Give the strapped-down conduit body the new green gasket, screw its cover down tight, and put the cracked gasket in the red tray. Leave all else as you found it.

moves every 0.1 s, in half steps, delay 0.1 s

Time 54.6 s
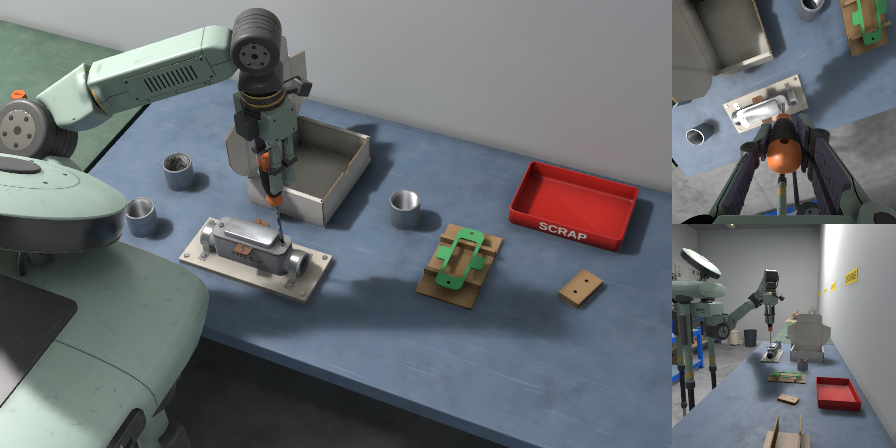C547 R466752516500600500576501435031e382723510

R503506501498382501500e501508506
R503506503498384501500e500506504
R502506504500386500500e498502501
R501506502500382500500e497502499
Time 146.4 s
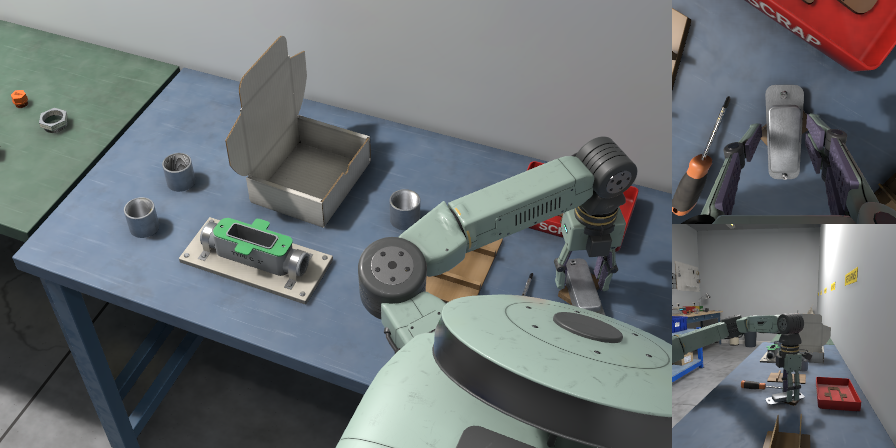C547 R589803501500600500600500507056e510753461

R500498500500500500460
R500500500500500500460
R500500500500500500460
R500500500500500500460
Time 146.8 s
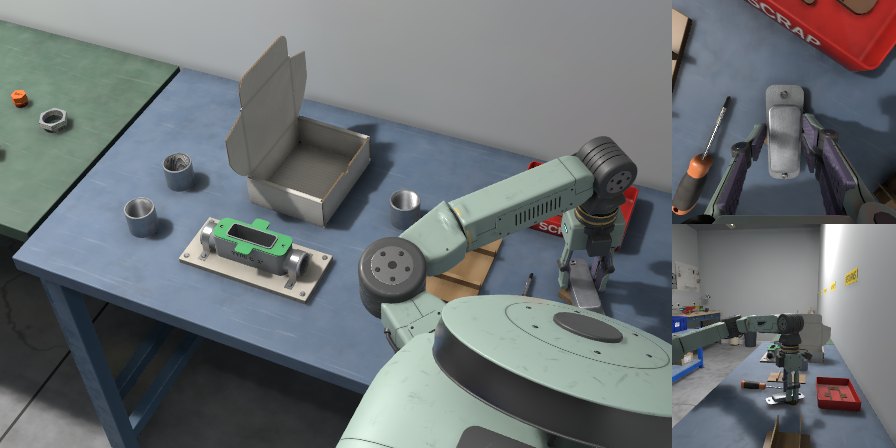C547 R589803501500600500600500507041e510753461

R500500500500500500462
hold
hold
hold
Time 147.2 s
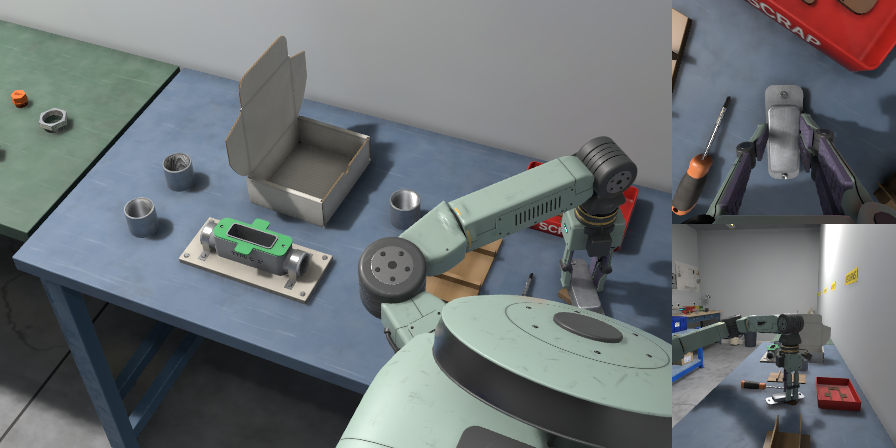C547 R589803501500600500600500507037e510753461

hold
R500480500
R500458500
R498444496500496500500
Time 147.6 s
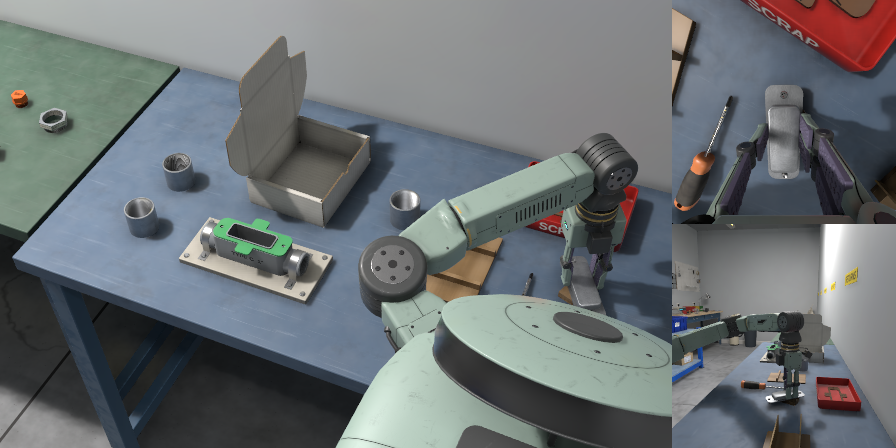C547 R589800501500600500600500507037e510752460

R496442488500492500500
R490442467500480500500
R482446442500466500500
R480446428500456500500
